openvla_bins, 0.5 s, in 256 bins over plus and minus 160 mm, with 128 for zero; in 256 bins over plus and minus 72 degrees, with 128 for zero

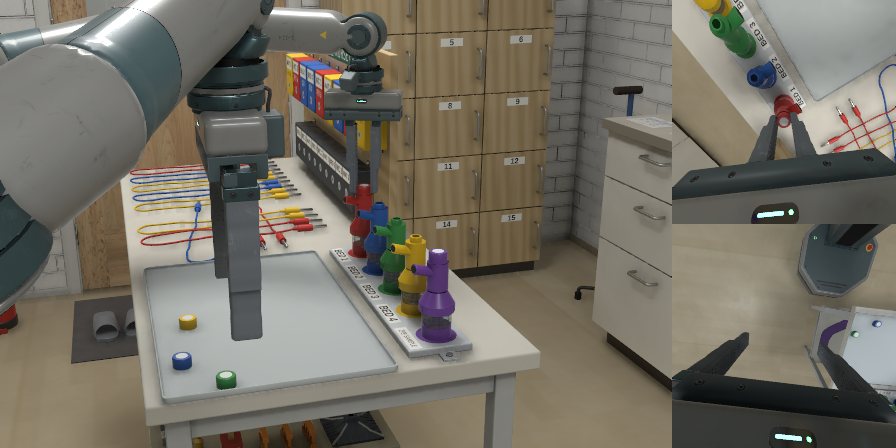R -88 60 750, 1 95 31, -23 -30 93, 128. L 49 -69 1491, 2 95 31, -99 -4 17, 25. Base. Camera 540, -1 -95 -31

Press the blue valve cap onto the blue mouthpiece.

128 128 128 128 128 128 255 127 127 127 128 128 128 69 128 128 128
